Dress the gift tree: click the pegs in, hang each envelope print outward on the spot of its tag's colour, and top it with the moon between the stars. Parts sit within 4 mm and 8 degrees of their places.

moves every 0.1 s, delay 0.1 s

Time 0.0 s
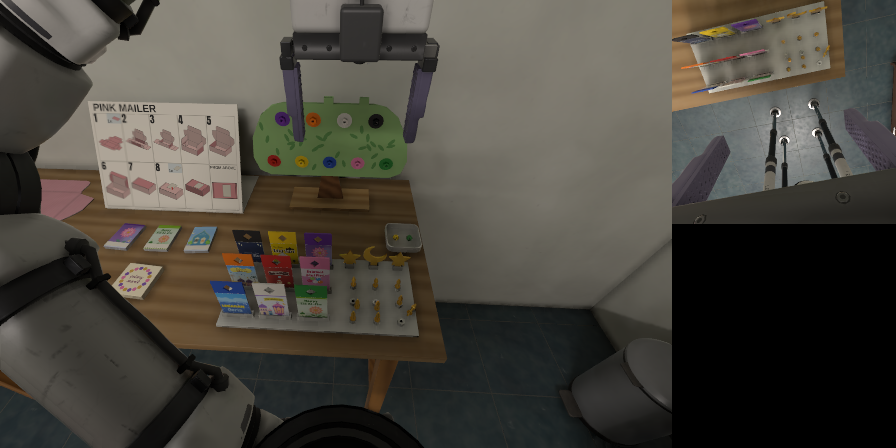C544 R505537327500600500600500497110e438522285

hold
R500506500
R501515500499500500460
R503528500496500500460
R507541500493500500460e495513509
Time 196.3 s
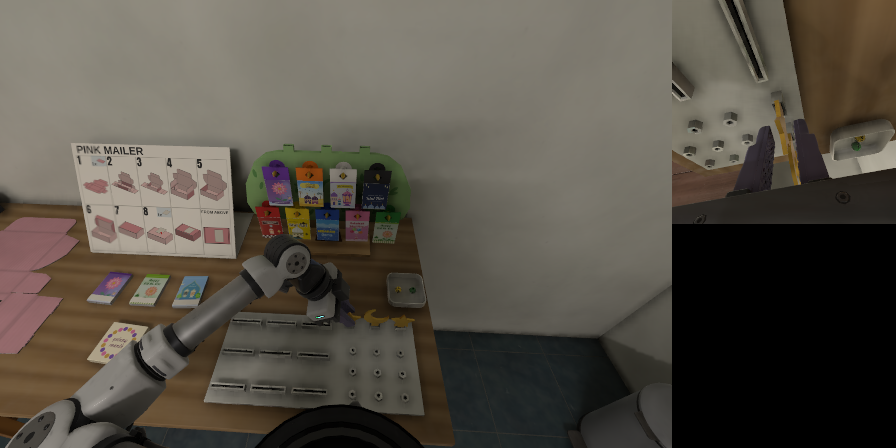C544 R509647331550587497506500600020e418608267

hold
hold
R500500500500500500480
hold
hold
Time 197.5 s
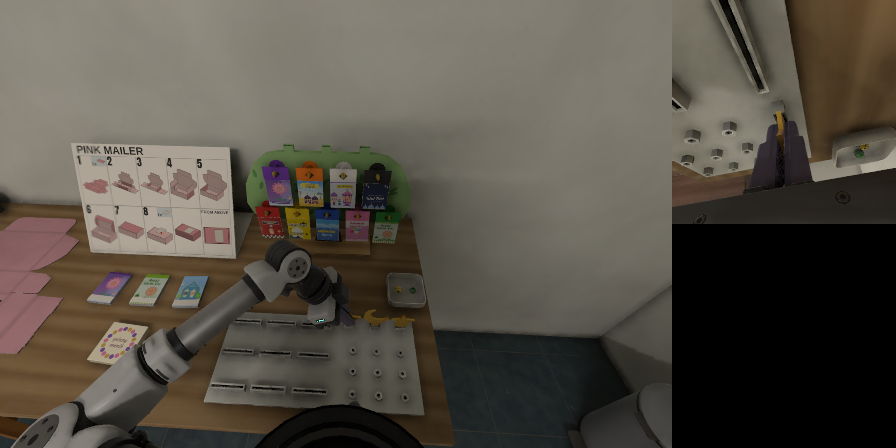C544 R509650331550587497506500600004e418609267

R500469509
R501462519e501484524
R502455526e503481531
R503451529
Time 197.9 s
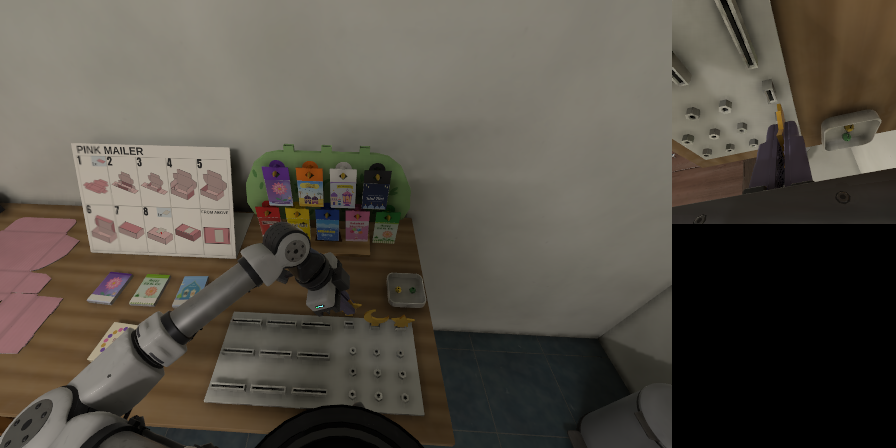C544 R509639334550587497506500600004e417604272

R503449531
R503448531
R503448531
R502448531
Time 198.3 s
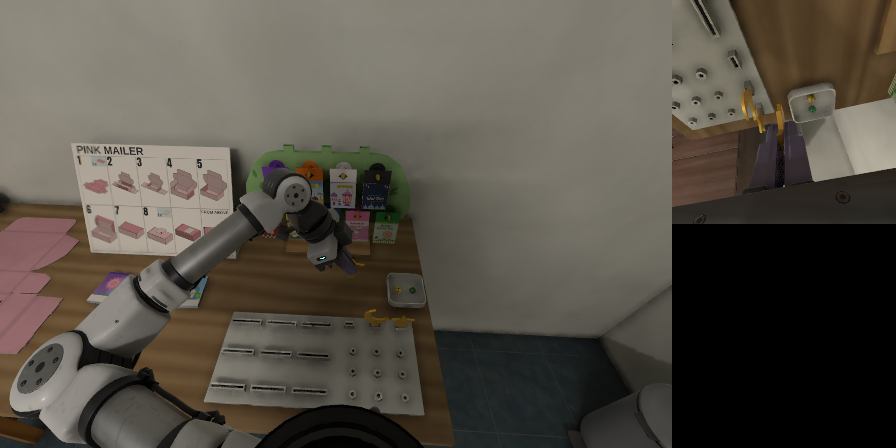C544 R510619346550587497506500600004e420593286

R503449532
R503450532
R503450533
R502450534
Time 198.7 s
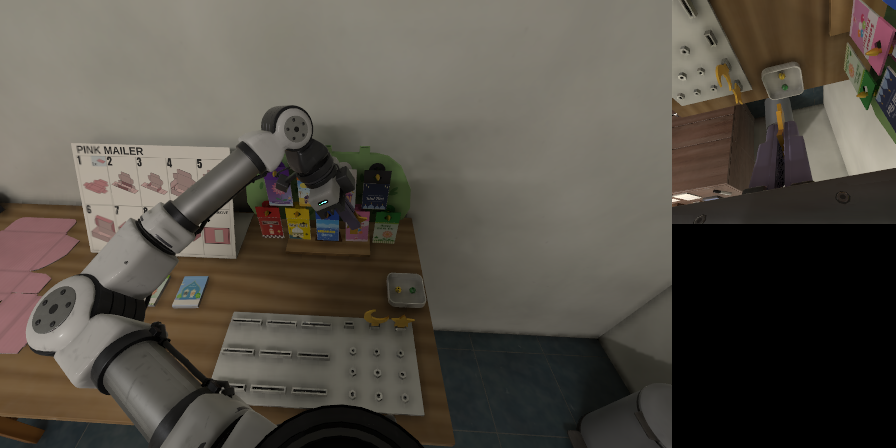C544 R511598359550587497506500600004e425580298

R503451535
R503454537
R503458539500500500500
R503463540
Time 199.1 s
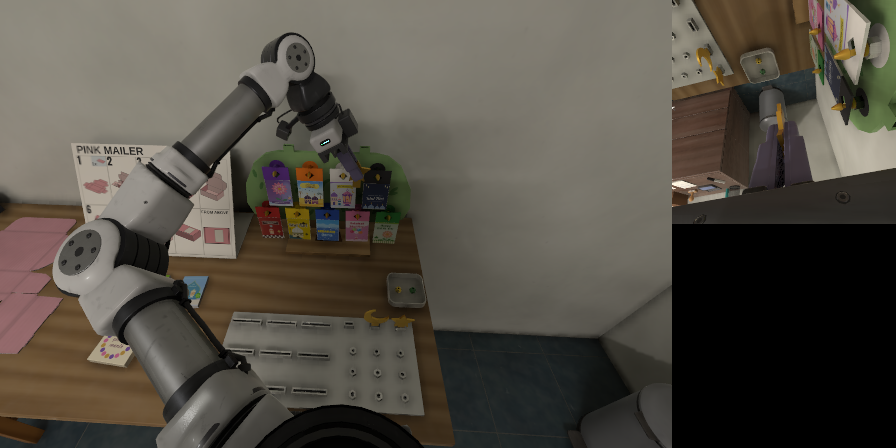C544 R512579373550587497506500600004e434566309

R503476535
R503488527
R501498516
hold
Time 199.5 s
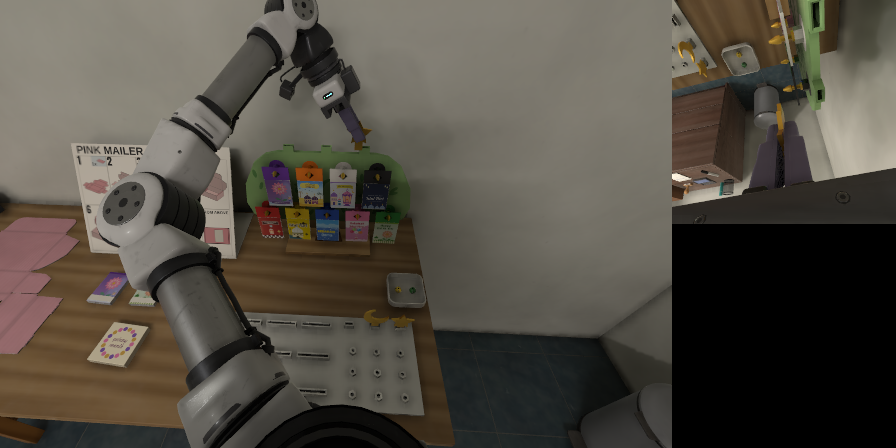C544 R513568387550587496506500600004e445558318

hold
hold
hold
hold
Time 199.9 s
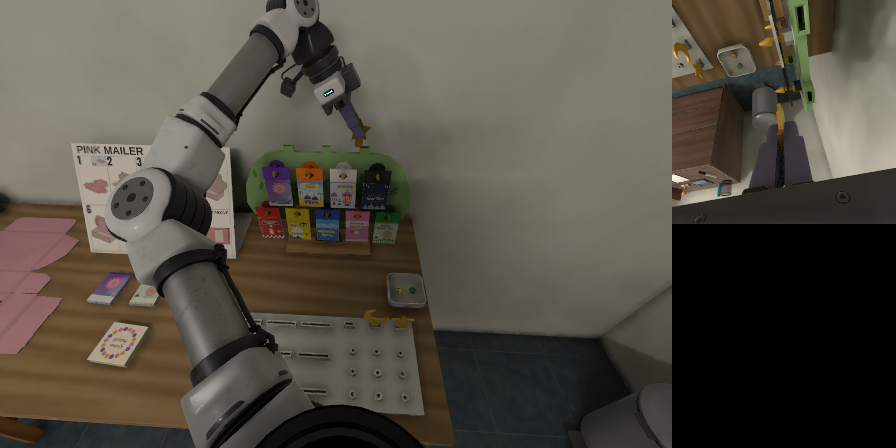C544 R513568388550587497506500600004e446557318

R499500499
hold
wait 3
R501500502
R503501504500501499500
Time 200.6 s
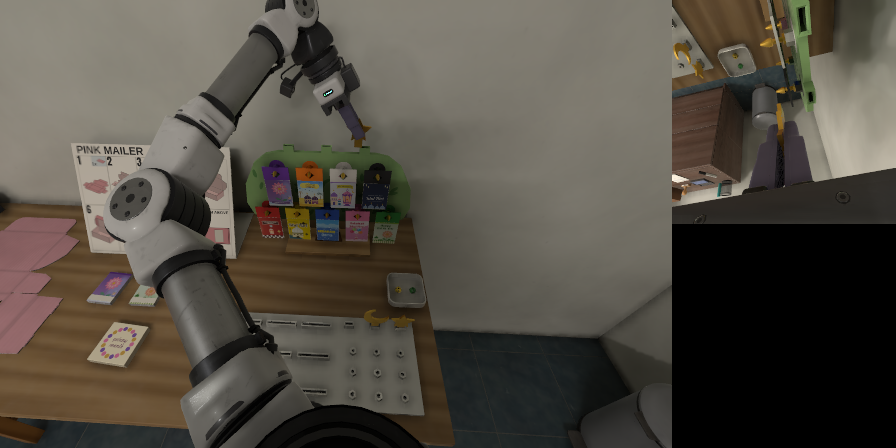C544 R513568388550587497506500600004e446558318

R503501505
R503501505
R503500505
R503501505
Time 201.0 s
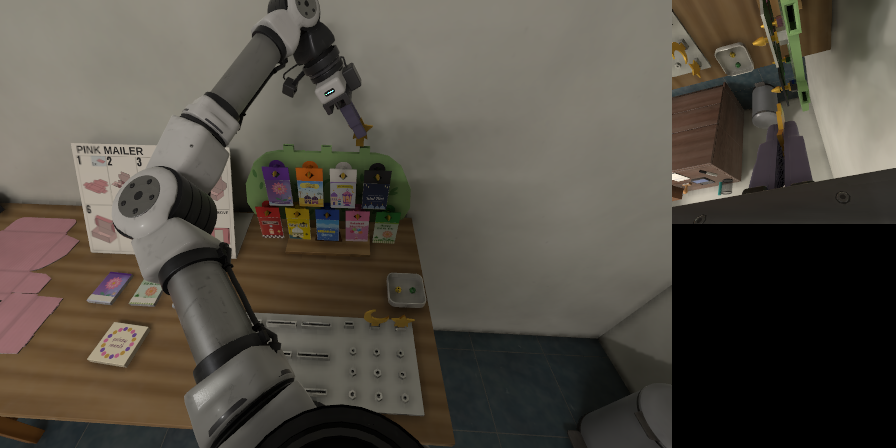C544 R514568390550586496507500600004e448558319

R502501505
R502501505
R503501505
R503502505
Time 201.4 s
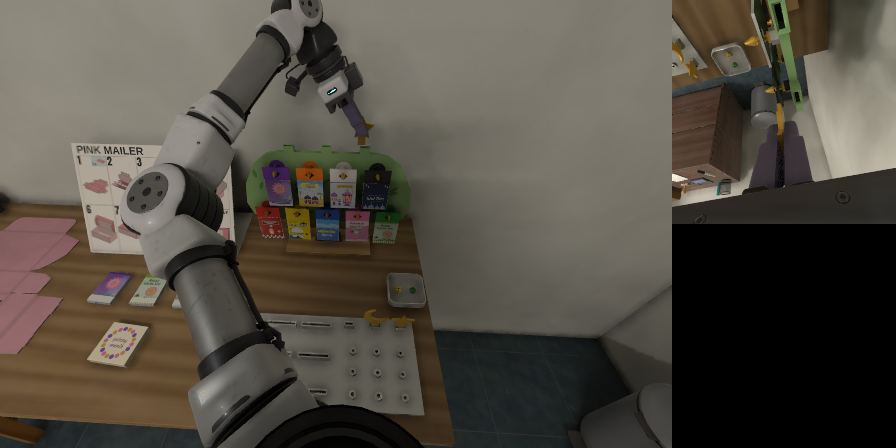C544 R515568392550586497507500600004e449557321

R503502504
R502502504
R503502505
R503502505
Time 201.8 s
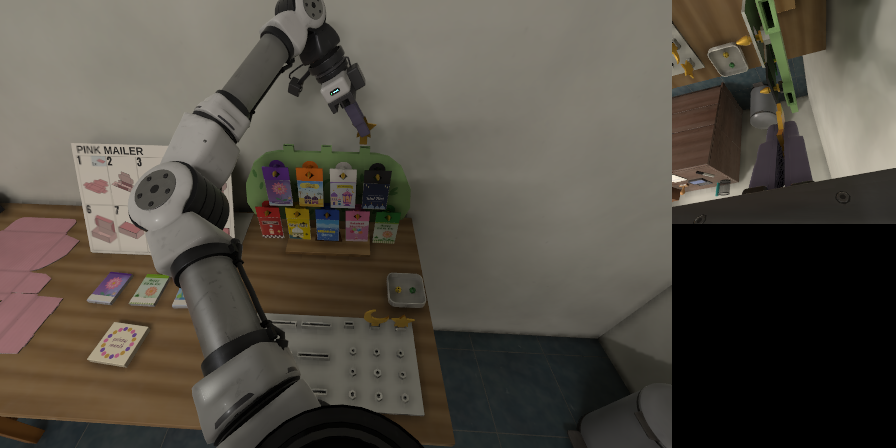C544 R516569394550586497507500600004e451557322

R503502505
R502502504
R502503504
R501505503
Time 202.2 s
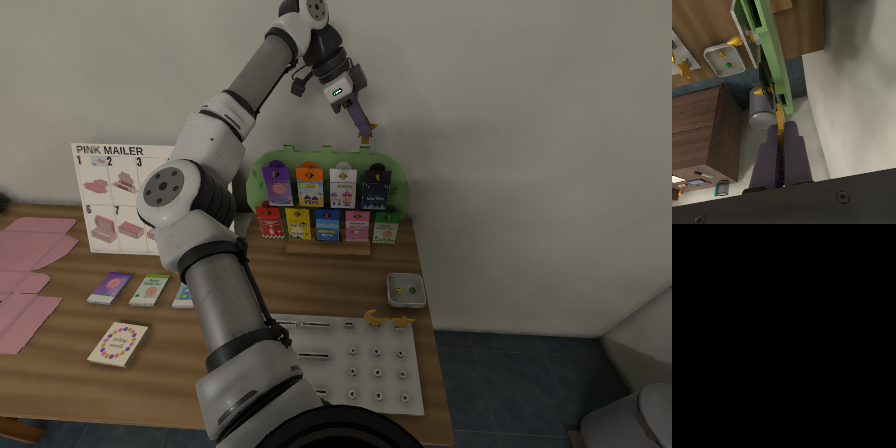C544 R517570396550586497507500600004e453558323

R501506502
R500506501
R500506500
R500506500
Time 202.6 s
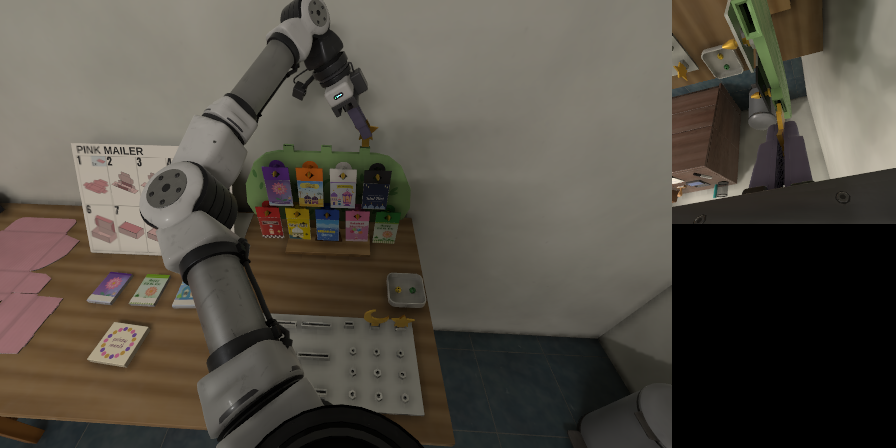C544 R517572397550586497507500600004e453559323

R500507500
R500507500
R500506500
R500505500
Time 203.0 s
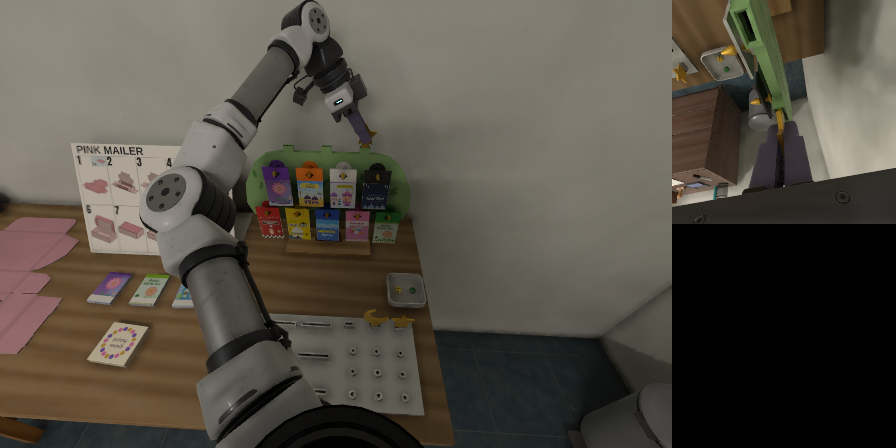C544 R517575396550586497507500600004e452560323

R500505500
R500504500
hold
hold
R500502500500500500522
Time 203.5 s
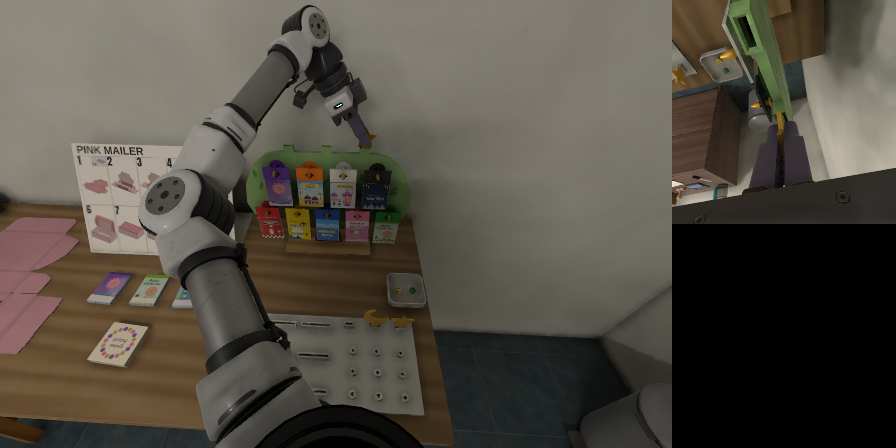C544 R517576396551586497507500600004e452561323

hold
hold
hold
hold
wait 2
